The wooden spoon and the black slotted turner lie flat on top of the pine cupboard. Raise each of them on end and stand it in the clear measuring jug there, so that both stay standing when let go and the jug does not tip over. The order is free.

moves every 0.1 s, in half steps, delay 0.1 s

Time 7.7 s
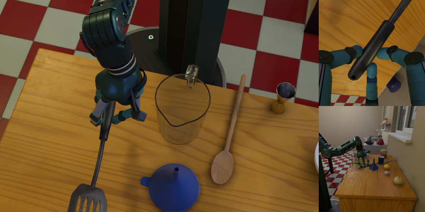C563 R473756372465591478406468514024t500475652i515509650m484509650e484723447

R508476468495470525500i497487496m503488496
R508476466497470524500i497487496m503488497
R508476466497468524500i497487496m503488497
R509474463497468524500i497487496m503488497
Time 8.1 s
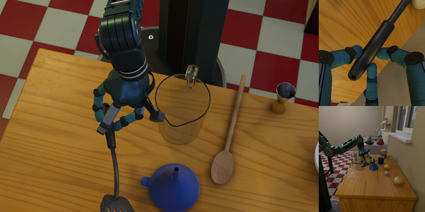C563 R475750363456583465414450492024t500475652i515509650m484509650e487721443

R511476463497468524500i497488496m503488496
R510474459499468523500i497488496m503488496
R508476460499468523500t500520490i497488496m503488496
R508472460499468523500i497488496m503488497
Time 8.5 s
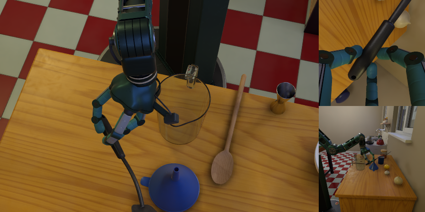C563 R477745355451574454428436474024t500475652i515509650m484509650e490717439

R510472461499468523500i497488496m503488497
R510470461501468523500i497488496m503488497
R508472461501468523500i497488496m503488497
R508470461501468523500i497488496m503488497
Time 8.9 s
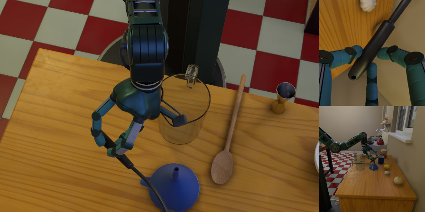C563 R479739346452566442447426459024t500475652i515509650m484509650e492714434

R509470463503470522500i497488496m504488496
R509472470502474520500i497488496m504488496
R507476477501478516500i497488496m504488496
R504486488501488508500i497488496m503488497
